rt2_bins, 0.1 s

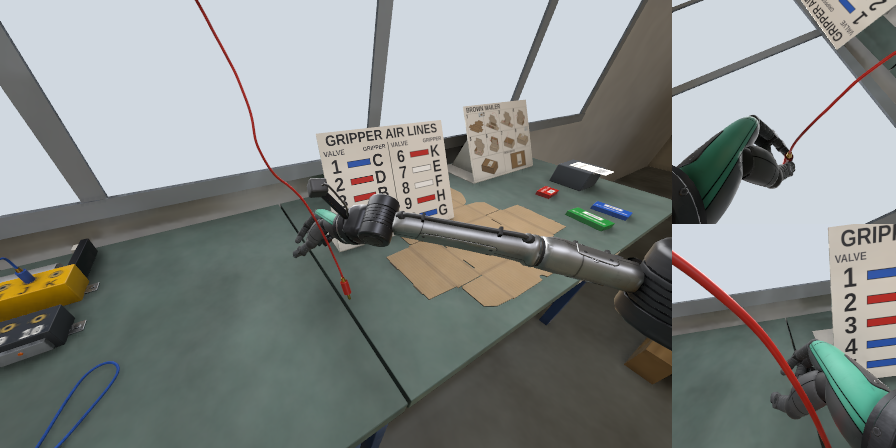R 594 56 87, 0 66 -75, 100 0 1, 17, tips 15 25 124, 15 69 125, 6 43 74, -10 40 66, -21 39 60. L 618 187 527, 61 72 -34, -76 65 0, 3, tips 15 -34 124, 16 -60 126, 7 -45 64, -10 -43 57, -21 -41 52. Base. Camera 191 -4 429, 81 -4 -58, -4 -100 1

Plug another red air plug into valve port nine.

0 128 128 128 128 128 128 210 128 128 128 128 128 128 128 128 128 128 128 128 128 128 128 128 128 128 128 128 128 255 128 128 128 128 128 128 128 128 128 128 128 128 128 128 128 128 128 128
